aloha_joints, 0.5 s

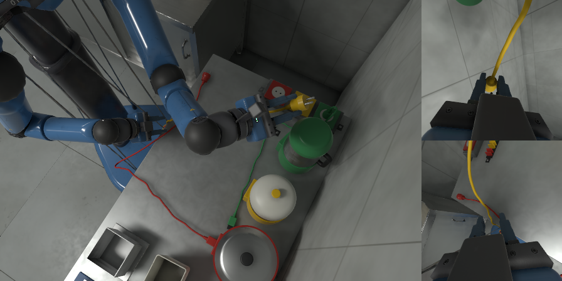R joints -19 -30 139 30 -75 -9, 303 -23 128, 31 63 -71, 56 -73 -39, 34. L joints -34 53 79 -79 -98 -154, 678 69 502, 57 79 -23, -70 61 37, 27. Torso joints 711. Base. Camera 701 -285 1174, -20 27 -94, 86 51 -4
[-0.601, 0.924, 1.385, -1.387, -1.707, -2.693, 0.28, -0.336, -0.530, 2.419, 0.529, -1.315, -0.161, 0.37, 0.711, 0.000, 0.000, 0.000]

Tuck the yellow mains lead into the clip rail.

[-0.601, 0.924, 1.385, -1.388, -1.707, -2.693, 0.10, -0.336, -0.530, 2.419, 0.529, -1.315, -0.161, 0.37, 0.711, 0.000, 0.000, 0.000]
